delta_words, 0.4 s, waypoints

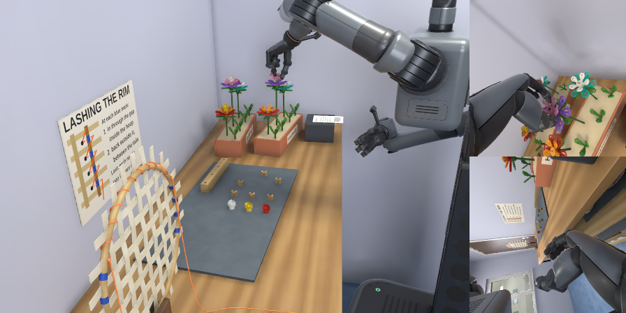R 440 550 1335, -9 -44 -89, -83 53 -18, 50, tips 17 13 124, 27 79 125, 6 80 125, -16 80 121. L 141 369 1546, -13 99 -6, 68 4 -74, 14, tips 17 -25 123, 25 -67 125, 6 -44 67, -13 -42 60. Base. Camera 1491, -2 41 91, 100 5 0

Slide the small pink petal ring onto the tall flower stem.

R left 1 up 1 away 1 open 1t500499500i500501500m500500500r500500500 L left 2 down 10 near 2 close 13t501496499i500505499m500500500r500501501 B500500500
